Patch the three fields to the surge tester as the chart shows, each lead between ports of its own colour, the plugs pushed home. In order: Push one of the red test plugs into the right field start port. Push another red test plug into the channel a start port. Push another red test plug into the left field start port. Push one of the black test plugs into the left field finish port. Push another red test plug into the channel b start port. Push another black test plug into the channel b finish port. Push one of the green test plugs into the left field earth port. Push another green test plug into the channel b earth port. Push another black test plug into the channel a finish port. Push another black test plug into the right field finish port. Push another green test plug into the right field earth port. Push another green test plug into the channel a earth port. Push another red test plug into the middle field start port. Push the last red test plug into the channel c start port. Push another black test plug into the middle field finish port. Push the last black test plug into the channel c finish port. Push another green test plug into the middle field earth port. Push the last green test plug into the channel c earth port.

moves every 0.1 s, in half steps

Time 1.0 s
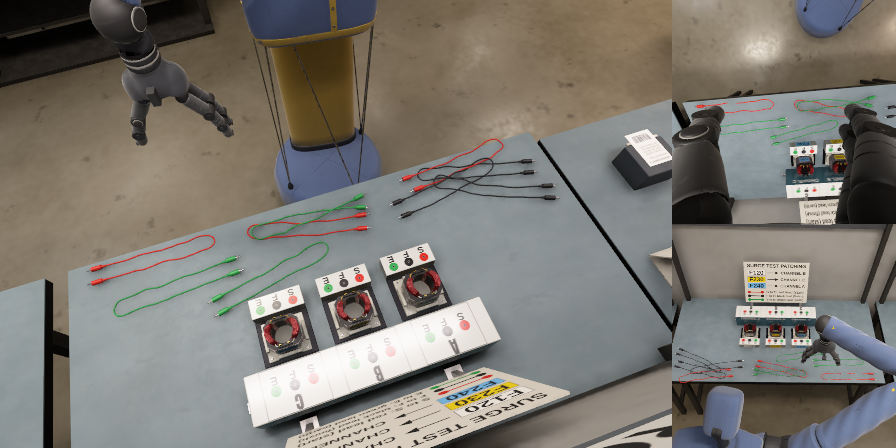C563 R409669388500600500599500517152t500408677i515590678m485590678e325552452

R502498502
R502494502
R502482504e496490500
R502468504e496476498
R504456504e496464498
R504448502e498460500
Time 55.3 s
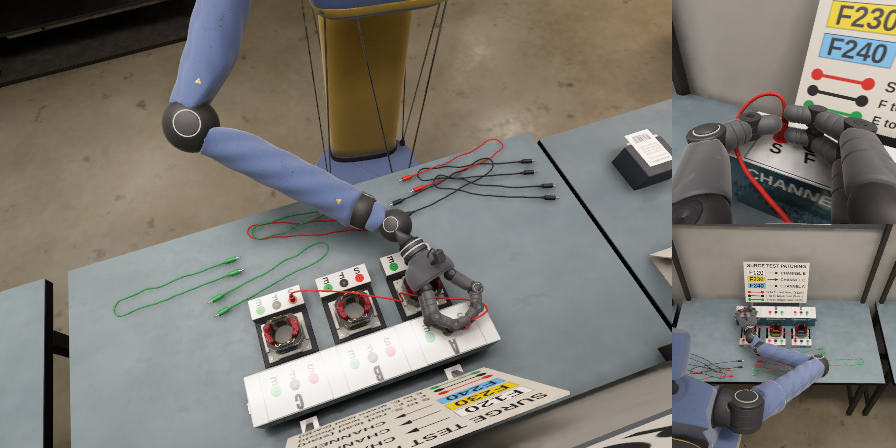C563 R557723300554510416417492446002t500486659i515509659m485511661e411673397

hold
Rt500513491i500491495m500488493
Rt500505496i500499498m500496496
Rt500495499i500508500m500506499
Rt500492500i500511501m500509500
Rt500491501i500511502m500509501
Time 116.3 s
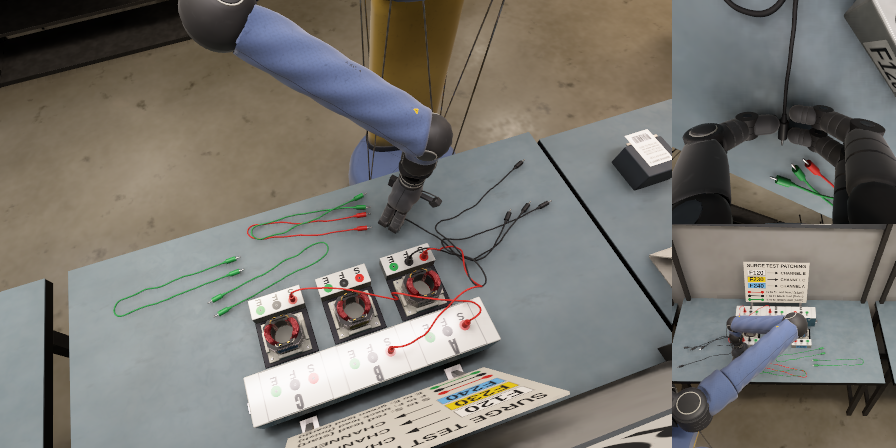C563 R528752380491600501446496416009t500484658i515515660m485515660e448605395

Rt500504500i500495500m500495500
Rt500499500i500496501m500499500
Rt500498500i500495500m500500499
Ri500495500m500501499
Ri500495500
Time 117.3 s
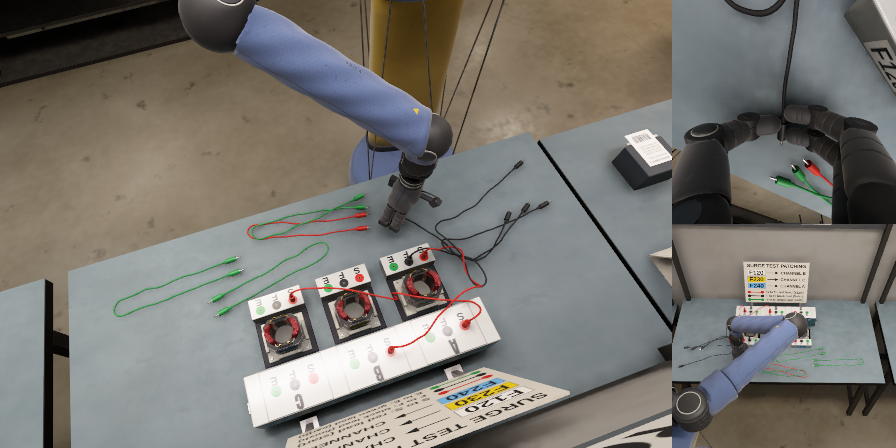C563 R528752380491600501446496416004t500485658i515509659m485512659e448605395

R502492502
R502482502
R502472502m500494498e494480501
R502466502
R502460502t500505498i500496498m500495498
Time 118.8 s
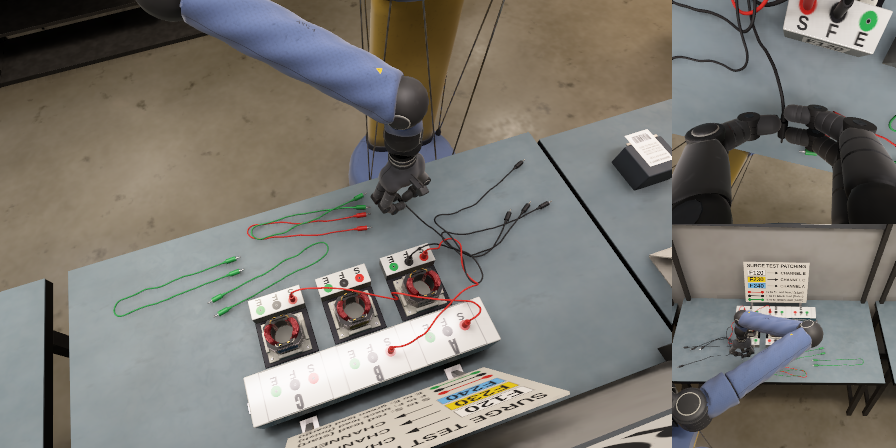C563 R528729379511599498409509459003t500485659i515509660m485512661e428598406

R505430484505594462500i500495498
R508432481509594461500t500507496i500495497m500494497
R510430477515592459500e413506577
R510430473520592457500
R511430469522590456500t500508495i500494497m500492496
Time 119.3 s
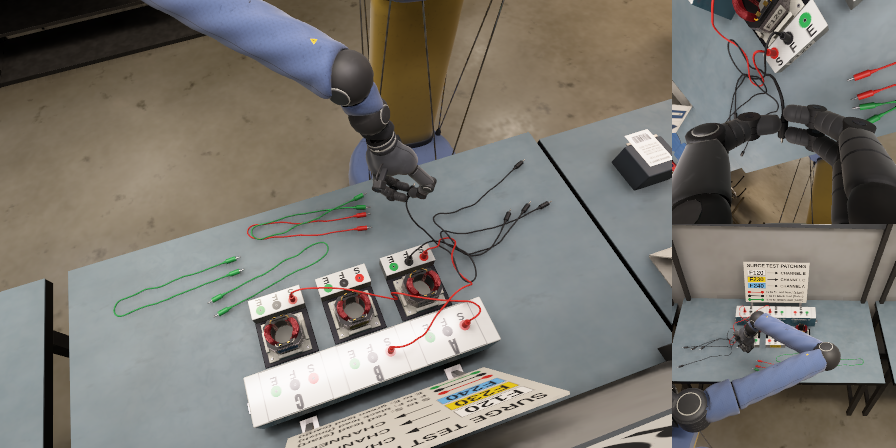C563 R531711372540591488421541545003t500485659i515508660m485512661e404601426

R509430463526588454500
R506430456530584452500e449514562
R506430452534582451500t500510494i500493496m500491495e457512555
R506430446536582449500e464516549
R501438444541578447500
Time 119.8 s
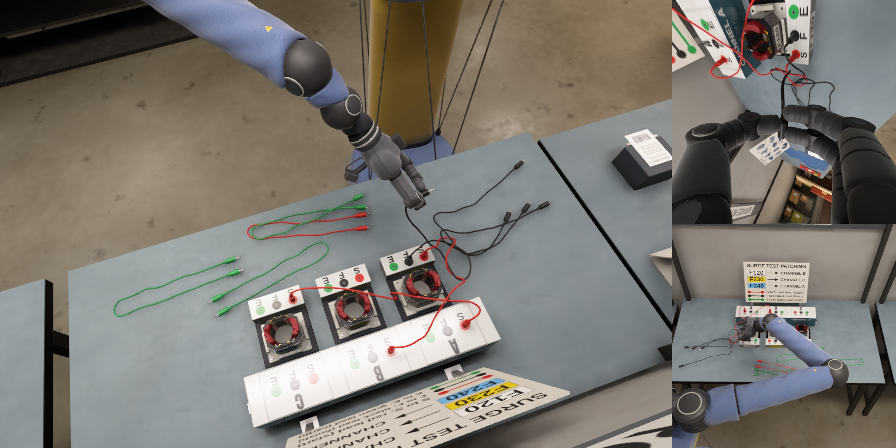C563 R532692358561574473498536593003t500485659i515508660m485512661e392604440

R497442438545574446500
R493452433549572444500
R490460429551570444500
R486472425553568444500e493522513
R480482422557566443500e497526508
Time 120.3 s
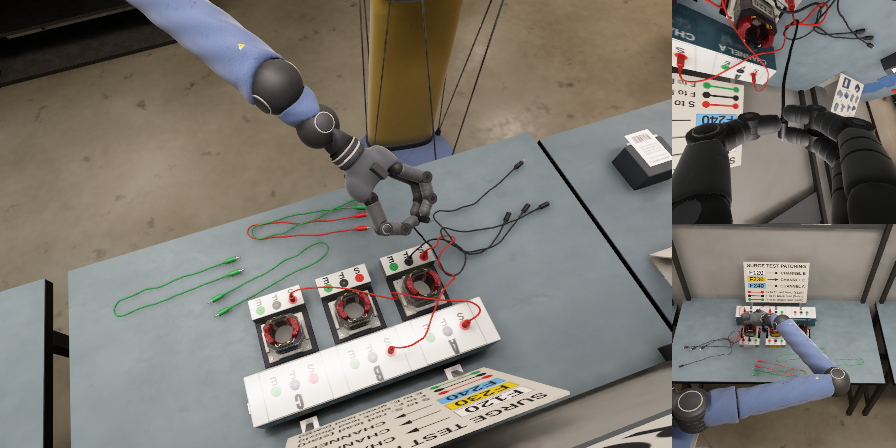C563 R529682338572556459562475574003t500485659i515508660m485512661e388610446

R475490420557562441500e497530508
R471498417557560439500e502534502
R467498417557558437500
R465500417558556435500
R465502419558552433500
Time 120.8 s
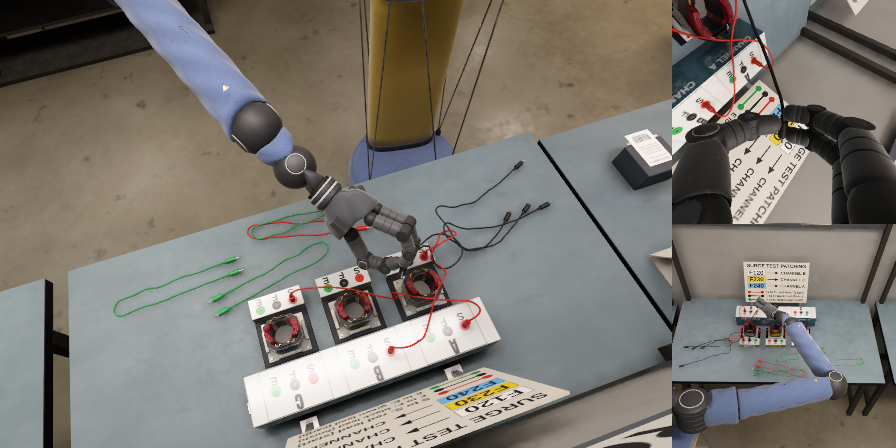C563 R520681315574539446550414507003t500485659i515508660m485512661e389618446

R465502419558550429500
R464504423556546426500e517552491
R466510427556542424500e521554488
R469528433557538422500e525564488
R473548440559536423500
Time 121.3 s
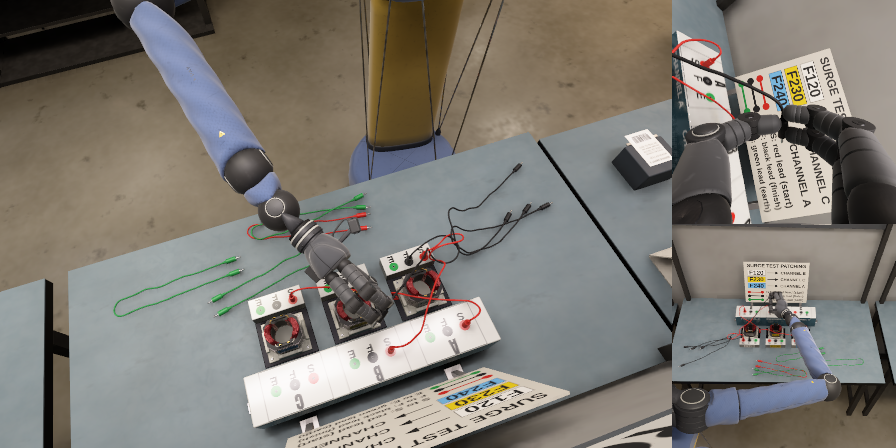C563 R511686294572522434478417448003t500485659i515508660m485512661e394632443

R480576446561534423500
R486600455561532423500
R493614467556528426500e553608494
R498608480550524434500e552600498
R501582488536518451500e544580502
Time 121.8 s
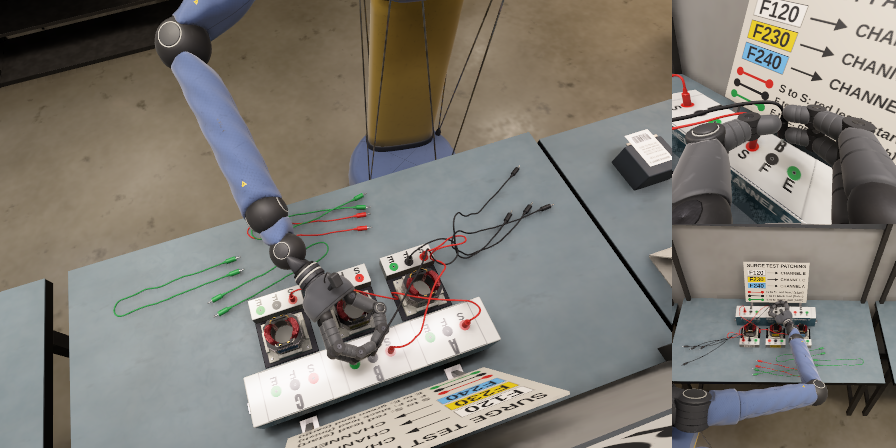C563 R507713284566513426428485433003t500485659i515508660m485512661e406657442

R504554496523512468500e534556499
R504526500511506485500
hold
hold
hold
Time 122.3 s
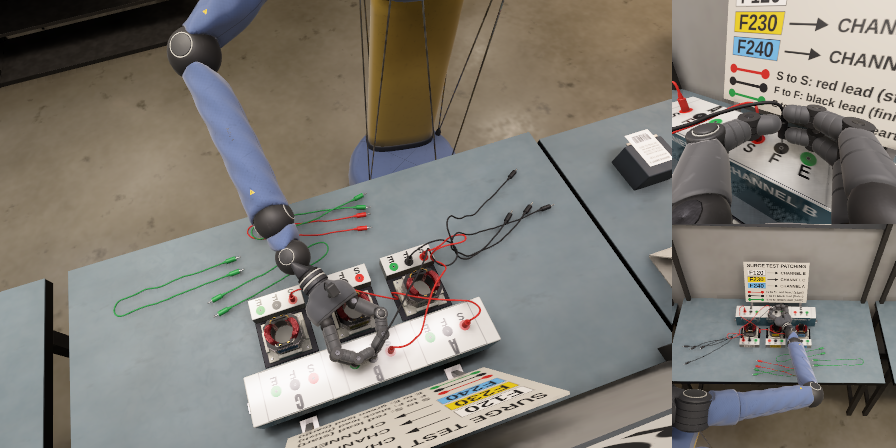C563 R507718284565512425424497435003t500485659i515508660m485512661e409663442

hold
hold
hold
hold
hold
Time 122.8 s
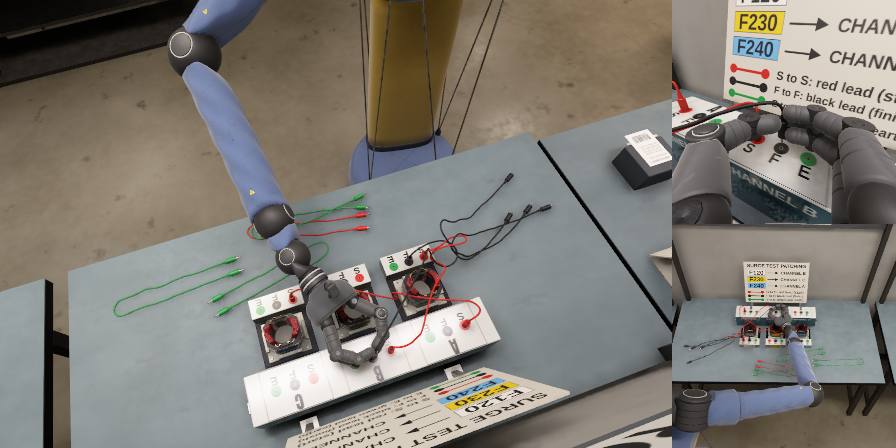C563 R507718283564512425424497435003t500485659i515508660m485512661e409663442

hold
hold
hold
R500496502506502499500
R498496502512502497500t500513492i500491495m500488494
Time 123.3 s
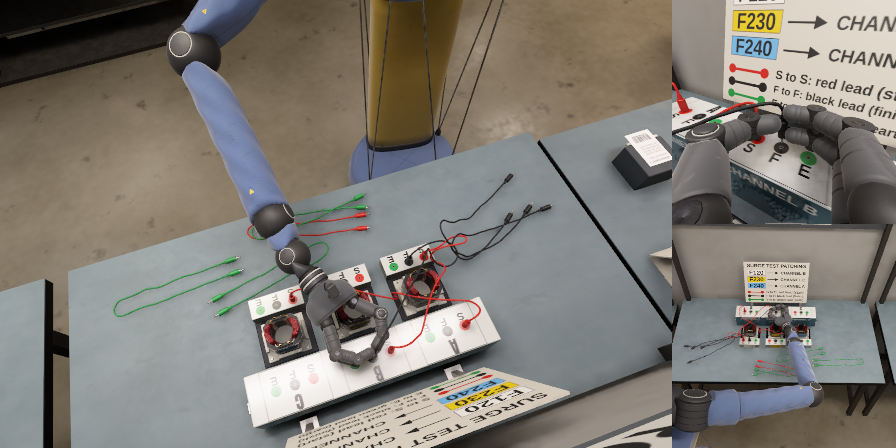C563 R507718283564514424424500435003t500485659i515508660m485512661e409663442

R498498504510500499500t500514491i500490494m500488493
R500500504
R502504502
R504506502
R504506502
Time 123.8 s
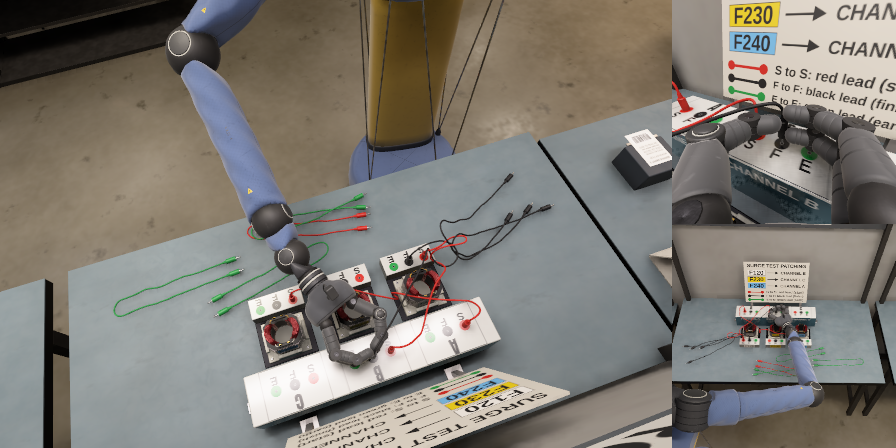C563 R507720284564516425424502435003t500485659i515508660m485512661e409663442

R502504502
R500504502
R500506502
R500510504
R500516504
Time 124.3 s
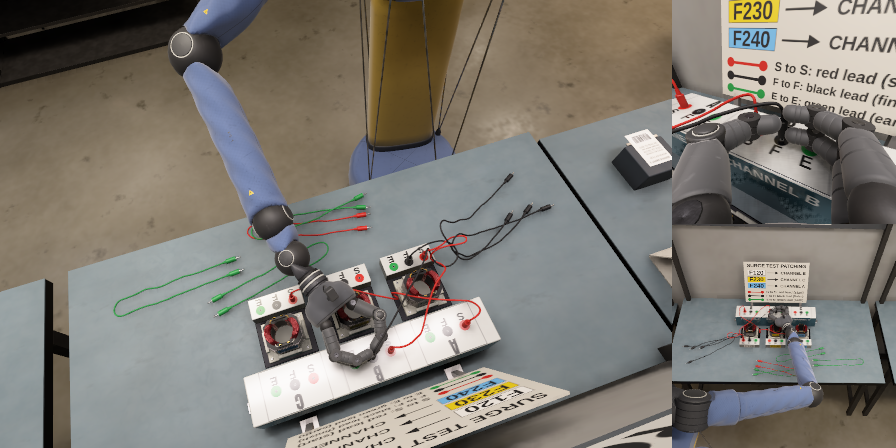C563 R506722284564516425424502435003t500485659i515508660m485512661e410664442

R502518502
R502518502
R502520504
R502522504
hold
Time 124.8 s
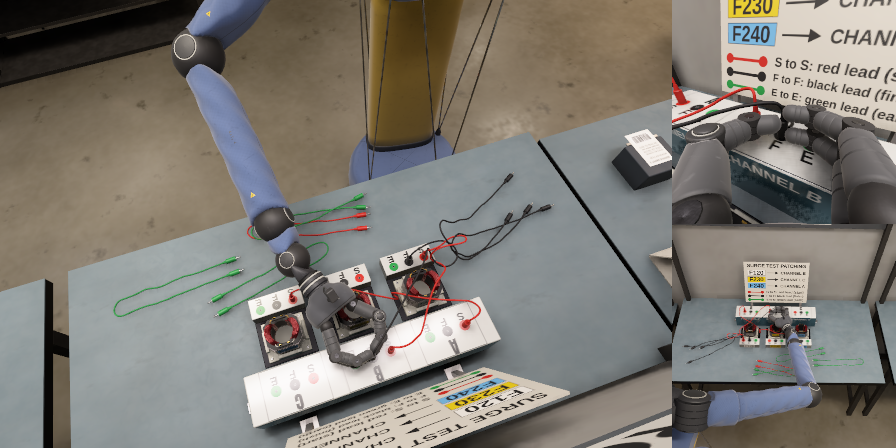C563 R506724284564515425424502435003t500485659i515508660m485512660e411665442

R502512504
R502506504
R500502504
hold
R502500504
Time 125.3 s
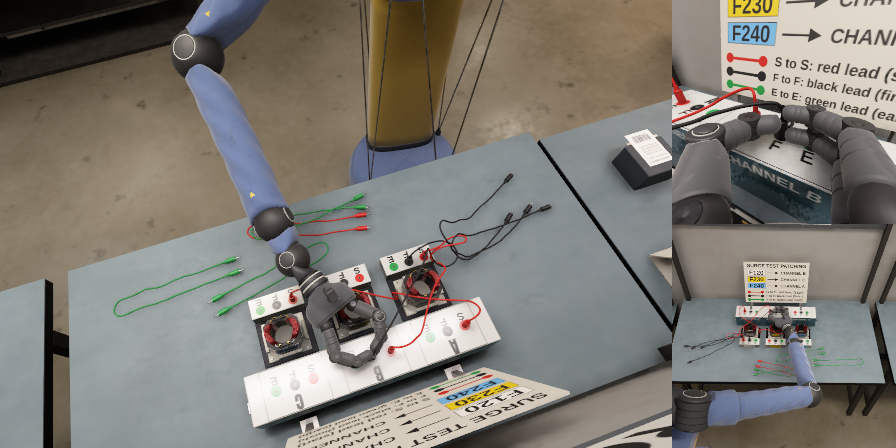C563 R506724284564516425424502435003t500485659i515508660m485512661e410665442

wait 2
Rt500513492i500492495m500489494
Rt500505496i500500498m500497497
Rt500496500i500509500m500505499
Rt500493500i500512500m500508499
R500500502t500491501i500513501m500509500
R500500502t500495500i500507501m500509501
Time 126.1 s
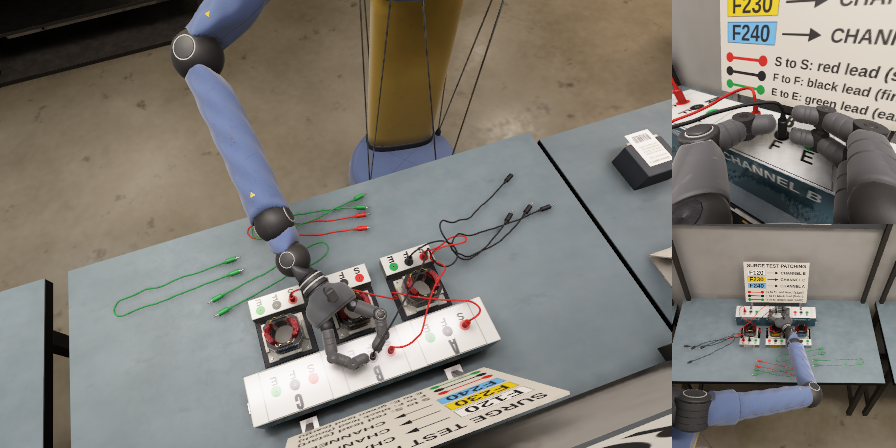C563 R506724284564516425424502435019t500478659i515520660m485518659e410665442

hold
Rm500505501
R500496506t500501500
R493490511m500503501
R484482521
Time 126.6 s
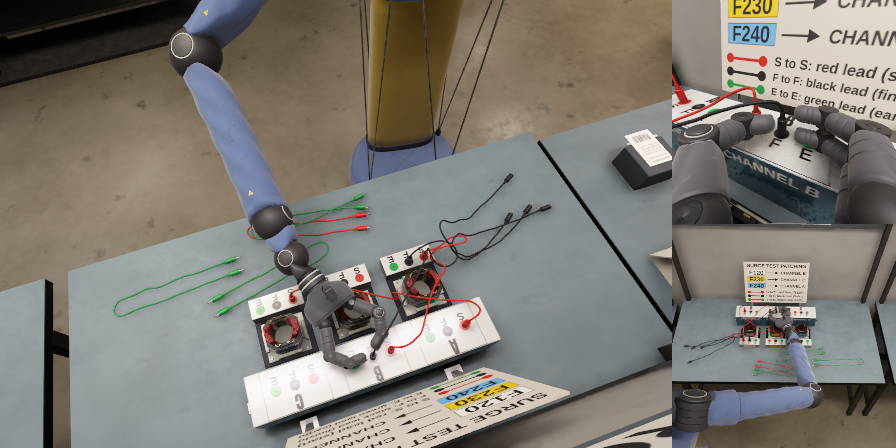C563 R505723285564516425424502435022t500478659i515521660m485524660e409664443

R475474530m500499501e470478520
R459470533m500497500
R441470529
R430474524
R420476515
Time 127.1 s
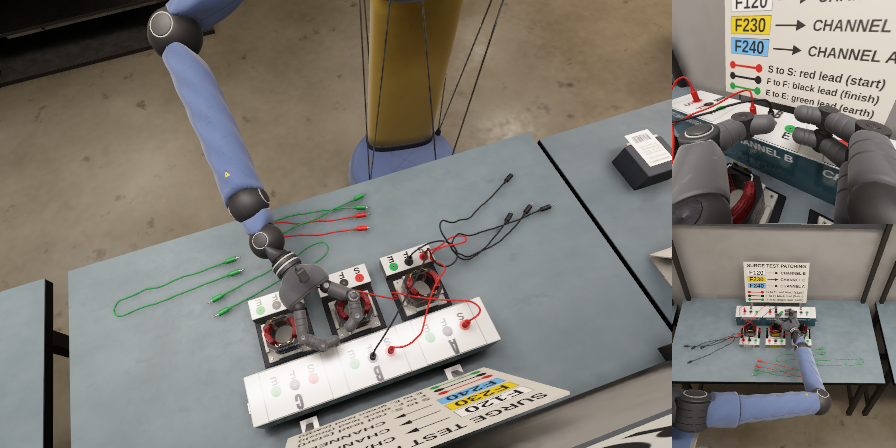C563 R490716292564516425424502435021t500478659i515521660m485521660e399657451

R433456512491498511500e468460517
R465420511477492532500e465434509
R489394515463484555500e463418505
R494390526456480575500e459408511
R491412537453476584500e460410519
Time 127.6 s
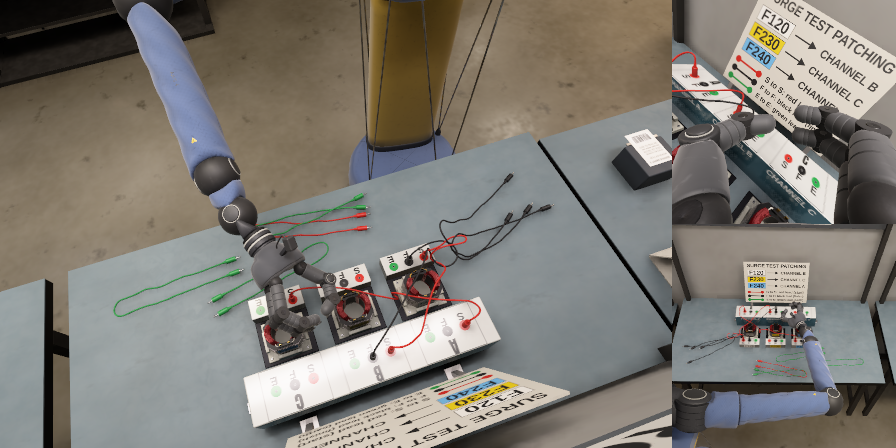C563 R482694296563524426443450435020t500478659i515521660m485521660e388638456

R488448547454472591500e468422519
R491482557456466591500e474438522
R496506568460462591500e478450522
R501522580464458589500e480458524
R505534591467452588500e482462525
